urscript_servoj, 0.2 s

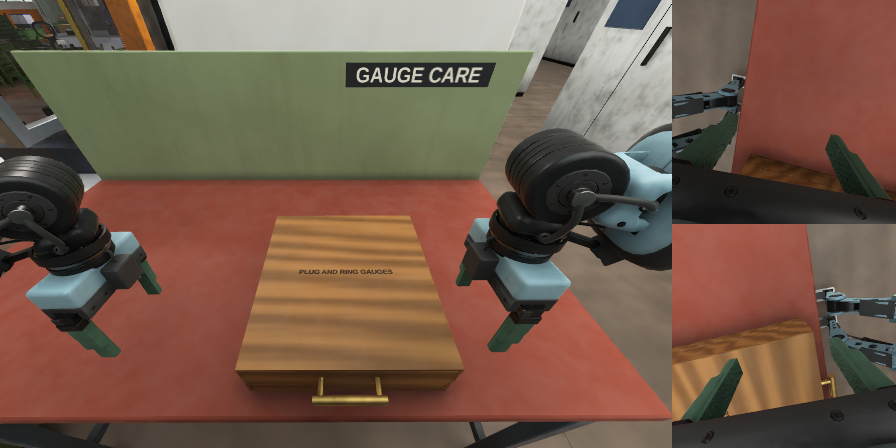R joints 119 52 -85 127 -76 97 -14, 364 -207 191, -8 0 -100, -100 -1 8, 94. L joints 124 69 -97 126 -79 94 -32, 370 312 160, -9 -1 -100, 100 2 -9, 95. Torso joints 446. Base. Head 0 41. Camera 175 0 517, 75 0 -66, 0 -100 0
servoj([2.0800, 0.9094, -1.4879, 2.2219, -1.3236, 1.6858, -0.2510]) # right
rq_move(36) # right
servoj([2.1577, 1.2128, -1.6847, 2.1965, -1.3846, 1.6331, -0.5662]) # left
rq_move(35) # left
set_torso([0.446])
set_base([0.000, 0.000, 0.0000])
set_head([-0.0006, 0.7203])

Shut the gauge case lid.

servoj([2.0857, 1.0344, -1.5093, 2.2067, -1.3464, 1.6964, -0.3933]) # right
rq_move(20) # right
servoj([2.1532, 1.2117, -1.6877, 2.1950, -1.3876, 1.6300, -0.5671]) # left
rq_move(19) # left
set_torso([0.447])
set_head([0.0014, 0.7199])
